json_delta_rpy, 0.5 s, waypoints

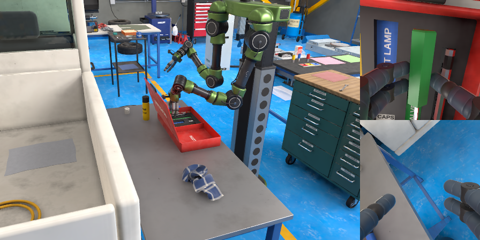R 361 -444 1038, 63 -13 -76, -53 -80 -30, 56, tips 0 -38 145, 12 36 147, -12 36 147. L 490 -16 885, 8 -1 -100, -5 -100 1, 20, tips 0 19 145, 12 -19 146, -12 -18 147. Base. Camera 1187 1628 1703, -37 -82 -44, -91 41 2

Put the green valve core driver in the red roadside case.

{"right": {"position": {"x": -0.1, "y": 0.1, "z": 0.0}, "thumb": {"thumb_x": 0.0, "thumb_y": 0.4, "thumb_z": 0.7}, "index": {"index_x": 0.0, "index_y": -0.3, "index_z": -0.4}, "middle": {"middle_x": 0.0, "middle_y": -0.3, "middle_z": -0.4}}, "left": {"position": {"x": -1.8, "y": 0.3, "z": -24.5}, "rotation": {"roll": 0.1, "pitch": 0.0, "yaw": -0.9}, "grip": 0.04, "thumb": {"thumb_x": 0.0, "thumb_y": -9.7, "thumb_z": -3.6}, "index": {"index_x": 0.0, "index_y": 8.6, "index_z": -2.7}, "middle": {"middle_x": 0.0, "middle_y": 9.2, "middle_z": -2.9}}}
